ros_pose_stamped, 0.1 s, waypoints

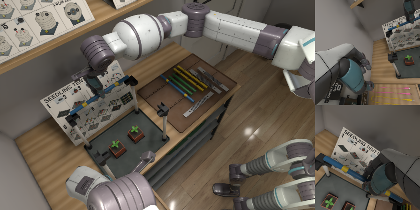R 813 -211 330, -16 16 -97, 69 -69 -23, 9, tips 22 43 153, 34 72 155, 11 73 154. L 697 200 437, 0 0 -100, -94 33 0, 36, tips 21 -30 154, 34 -86 155, 9 -86 154. Base. Camera 532 303 1003, 4 -57 -82, -100 -6 -1
right_pose: {position: {x: 0.8129, y: -0.2109, z: 0.3302}, orientation: {x: -0.917, y: -0.382, z: 0.045, w: 0.106}}
right_gripper: {position: 0.0092}
right_thumb: {thumb_x: 0.0223, thumb_y: 0.0428, thumb_z: 0.1531}
right_index: {index_x: 0.0335, index_y: 0.0723, index_z: 0.1547}
right_middle: {middle_x: 0.0105, middle_y: 0.0725, middle_z: 0.1540}
left_pose: {position: {x: 0.6969, y: 0.1998, z: 0.4373}, orientation: {x: -0.578, y: 0.816, z: 0.000, w: 0.002}}
left_gripper: {position: 0.0359}
left_thumb: {thumb_x: 0.0212, thumb_y: -0.0297, thumb_z: 0.1536}
left_index: {index_x: 0.0336, index_y: -0.0860, index_z: 0.1546}
left_middle: {middle_x: 0.0092, middle_y: -0.0861, middle_z: 0.1544}
base: {forward: 0.0000, left: 0.0000, turn_left: 0.000}

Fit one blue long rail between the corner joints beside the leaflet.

right_pose: {position: {x: 0.8133, y: -0.2112, z: 0.3289}, orientation: {x: -0.915, y: -0.387, z: 0.044, w: 0.105}}
right_gripper: {position: 0.0000}
right_thumb: {thumb_x: 0.0281, thumb_y: 0.0797, thumb_z: 0.1371}
right_index: {index_x: 0.0307, index_y: 0.0533, index_z: 0.1472}
right_middle: {middle_x: 0.0080, middle_y: 0.0561, middle_z: 0.1457}
left_pose: {position: {x: 0.6975, y: 0.1998, z: 0.4375}, orientation: {x: -0.579, y: 0.815, z: -0.001, w: 0.001}}
left_gripper: {position: 0.0358}
left_thumb: {thumb_x: 0.0212, thumb_y: -0.0291, thumb_z: 0.1536}
left_index: {index_x: 0.0337, index_y: -0.0866, index_z: 0.1546}
left_middle: {middle_x: 0.0083, middle_y: -0.0863, middle_z: 0.1544}
base: {forward: -0.0007, left: -0.0004, turn_left: -0.001}
